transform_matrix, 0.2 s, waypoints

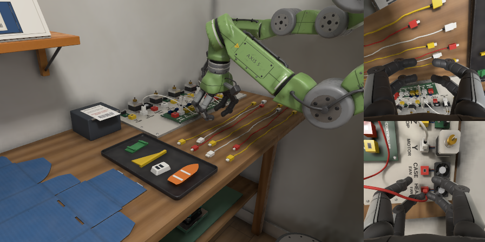R 709 -237 54, 8 23 -97, 100 1 9, 38, tips 19 -31 146, 18 23 147, -18 11 143, -18 -6 142. L 405 179 88, 12 -12 -99, 34 94 -7, 27, tips 19 21 131, 18 -22 131, -18 -21 130, -18 21 131. Base. Camera -28 831 416, 60 -69 -41, -75 -66 1
right matrix: -0.030 0.996 0.084 0.709 0.974 0.010 0.226 -0.237 0.224 0.089 -0.970 0.054; gripper: 0.038; thumb: 0.019 -0.031 0.146; index: 0.018 0.023 0.147; middle: -0.018 0.011 0.143; ring: -0.018 -0.006 0.142
left matrix: -0.933 0.341 0.116 0.405 0.328 0.937 -0.119 0.179 -0.149 -0.073 -0.986 0.088; gripper: 0.027; thumb: 0.019 0.021 0.131; index: 0.018 -0.022 0.131; middle: -0.018 -0.021 0.130; ring: -0.018 0.021 0.131
base: 0.000 0.000 0.000

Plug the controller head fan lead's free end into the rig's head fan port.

right matrix: -0.033 0.996 0.084 0.708 0.975 0.013 0.224 -0.236 0.222 0.089 -0.971 0.053; thumb: 0.019 -0.031 0.147; index: 0.018 0.022 0.146; middle: -0.018 -0.007 0.134; ring: -0.018 0.012 0.132
left matrix: -0.934 0.339 0.114 0.405 0.326 0.938 -0.116 0.180 -0.147 -0.071 -0.987 0.089; index: 0.018 -0.021 0.131; middle: -0.018 -0.022 0.130
base: 0.000 0.000 -0.001
